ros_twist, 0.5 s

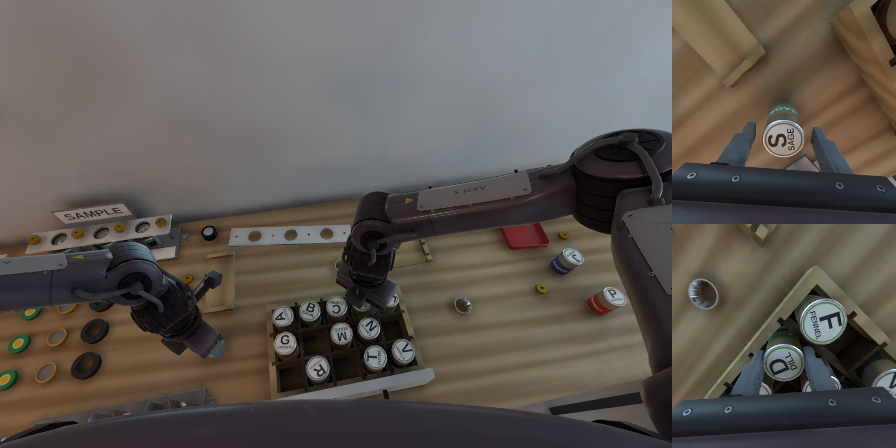R 386 -58 75, -1 0 -100, -57 -82 0, 45. L 306 269 65, 0 0 -100, -57 -82 0, 66. Base. Head 0 55. Camera 128 2 747, 57 0 -82, 0 -100 0

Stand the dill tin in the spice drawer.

right_twist: {linear: {x: 0.002, y: 0.001, z: -0.001}, angular: {x: 0.00, y: 0.00, z: 0.00}}
right_gripper: {position: 0.055}
left_twist: {linear: {x: 0.001, y: 0.000, z: -0.001}, angular: {x: 0.00, y: 0.00, z: 0.00}}
left_gripper: {position: 0.037}
cmd_vel: {linear: {x: 0.000, y: 0.000}, angular: {z: 0.000}}
head: {pan: 0.00, tilt: 0.00}
